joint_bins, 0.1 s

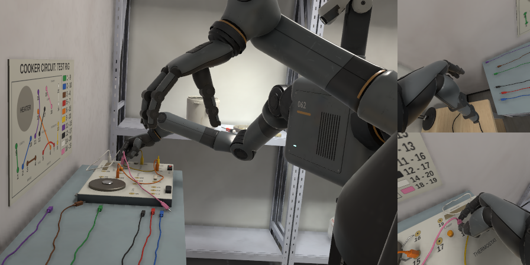R joints -3 46 41 73 61 -58 32, 450 -741 69, 57 41 -71, 47 -87 -13, 0, tips 15 36 123, 24 56 125, 6 45 63, -14 43 56. L joints 63 71 -31 124 71 -97 60, 547 184 372, 0 0 -100, -100 0 0, 96, tips 17 13 122, 29 -106 123, 6 -107 125, -18 -107 121. Torso joints 690. Base. Camera 769 811 468, -37 -91 -17, -93 36 8

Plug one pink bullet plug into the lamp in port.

129 128 128 127 128 129 127 0 128 128 128 128 128 128 128 128 128 128 128 128 128 128 128 128 128 128 128 255 128 128 128 128 128 128 128 128 128 128 128 128 128 128 128 128
